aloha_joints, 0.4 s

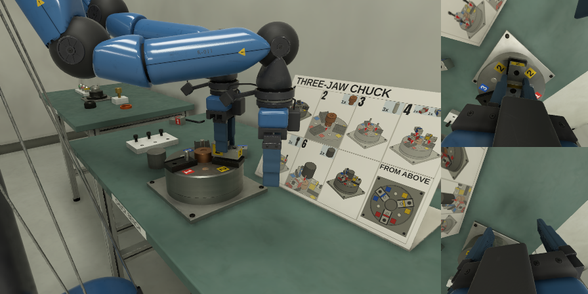R joints 15 17 79 0 -95 13, 524 -335 142, 0 0 -100, -47 -88 0, 94. L joints -42 35 47 0 -83 2, 486 -154 133, 0 1 -100, -65 -76 0, 32. Torso joints 845. Base. Camera 276 -839 398, 26 90 -35, 96 -29 -3
[-0.741, 0.616, 0.826, -0.005, -1.448, 0.030, 0.34, 0.261, 0.289, 1.379, 0.000, -1.666, 0.227, 1.00, 0.845, 0.000, 0.000, 0.000]

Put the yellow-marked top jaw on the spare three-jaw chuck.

[-0.742, 0.624, 0.782, -0.005, -1.411, 0.031, 0.17, 0.261, 0.289, 1.380, 0.000, -1.666, 0.227, 1.00, 0.845, 0.000, 0.000, 0.000]
